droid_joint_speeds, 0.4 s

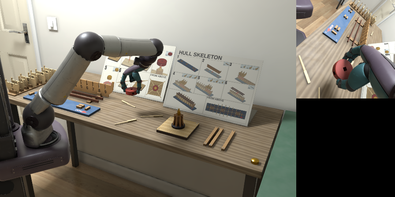R joints 33 39 57 79 3 88 -105, 484 102 926, 0 -2 -100, -58 82 -2, 51, tips 15 13 124, 24 80 126, 6 79 125, -10 42 56, -22 42 51. Torso joints 516. Base. Camera 3 -1097 1439, 39 83 -40, 90 -43 -1

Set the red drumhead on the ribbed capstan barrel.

[-0.01, 0.00, 0.00, 0.00, 0.00, 0.00, 0.01, 0.62, 0.000, 0.000, 0.000, 0.000, 0.000, 0.000, 0.000, 0.000, 0.000, 0.000, 0.000, 0.000, 0.000, 0.000, 0.000, 0.000, 0.127, -0.237, 0.000]
